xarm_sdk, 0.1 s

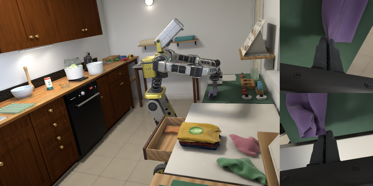R 466 -69 865, -2 0 -100, 99 -10 -2, 2. L 490 157 866, -2 1 -100, -99 10 2, 3. Base. Camera 365 -1817 1501, -28 91 -31, 96 25 -14
right.set_servo_cartesian([466.0, -68.6, 865.1, -178.6, 0.1, 84.4])
right.set_gripper_position(15)
left.set_servo_cartesian([489.8, 157.4, 865.9, 178.9, 0.4, -95.9])
left.set_gripper_position(19)
base.move(0.0, 0.0, 0.0)

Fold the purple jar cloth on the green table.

right.set_servo_cartesian([461.9, -67.5, 872.1, -179.1, 0.5, 84.4])
right.set_gripper_position(0)
left.set_servo_cartesian([485.8, 158.4, 871.9, 179.0, 0.5, -95.9])
left.set_gripper_position(0)
